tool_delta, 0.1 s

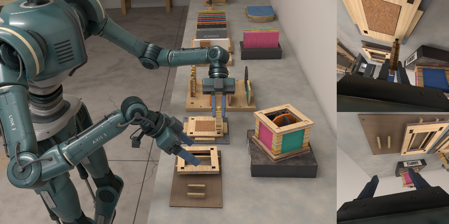R 26 627 838, 68 73 9, -13 0 99, 82. L 130 672 1102, -7 74 -67, 99 0 -10, 19. Base. Camera 758, -3 51 86, 100 6 0

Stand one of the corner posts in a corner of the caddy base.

L503500503500500500481
